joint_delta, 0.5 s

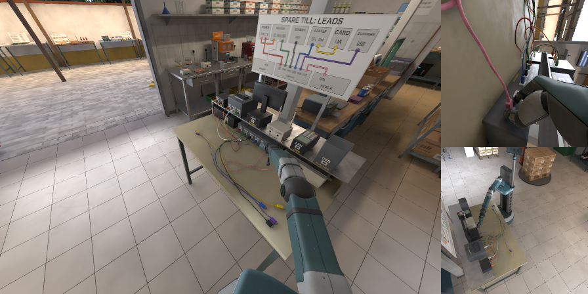R joints -25 77 40 5 -63, 842 340 54, 71 -26 -65, 34 94 -1, 0, tips 20 37 123, 17 62 126, 6 35 76. Torso joints 657. Base. Head 32 42. Camera 7 219 766, 63 40 -67, 54 -84 0

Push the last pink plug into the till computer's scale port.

R496493514493497500t499522490i501487496m500500500 B500500499
